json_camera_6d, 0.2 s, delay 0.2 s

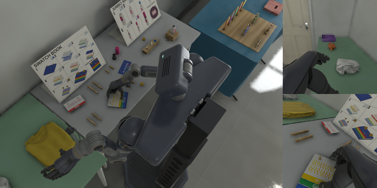R -169 19 1596, -9 79 61, -99 -12 1, 47, tips 15 4 124, 15 89 126, 6 44 74, -10 41 65, -21 39 59. L -387 296 1095, -69 19 70, 43 -67 60, 96, tips 15 12 123, 21 -106 124, 4 -106 125, -13 -107 122, -28 -104 102. Base. Camera 2226, 5 -50 -87
{"right": {"position": [-0.169, 0.019, 1.596], "rotation": [-0.080, 0.601, -0.796, -0.993, -0.119, 0.009], "gripper": 0.047, "thumb": [0.015, 0.004, 0.124], "index": [0.015, 0.089, 0.126], "middle": [0.006, 0.044, 0.074], "ring": [-0.010, 0.041, 0.065], "little": [-0.021, 0.039, 0.059]}, "left": {"position": [-0.387, 0.296, 1.095], "rotation": [-0.587, -0.715, -0.380, 0.431, -0.673, 0.601], "gripper": 0.096, "thumb": [0.015, 0.012, 0.123], "index": [0.021, -0.106, 0.124], "middle": [0.004, -0.106, 0.125], "ring": [-0.013, -0.107, 0.122], "little": [-0.028, -0.104, 0.102]}, "base": [0.000, 0.000, 0.000]}

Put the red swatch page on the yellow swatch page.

{"right": {"position": [-0.167, 0.006, 1.573], "rotation": [-0.079, 0.601, -0.796, -0.993, -0.119, 0.009], "gripper": 0.047, "thumb": [0.015, 0.004, 0.124], "index": [0.015, 0.089, 0.126], "middle": [0.006, 0.044, 0.073], "ring": [-0.010, 0.041, 0.066], "little": [-0.021, 0.039, 0.059]}, "left": {"position": [-0.387, 0.296, 1.096], "rotation": [-0.587, -0.715, -0.380, 0.431, -0.673, 0.601], "gripper": 0.096, "thumb": [0.015, 0.012, 0.123], "index": [0.021, -0.106, 0.124], "middle": [0.004, -0.106, 0.125], "ring": [-0.013, -0.107, 0.122], "little": [-0.028, -0.104, 0.102]}, "base": [0.000, 0.000, 0.000]}
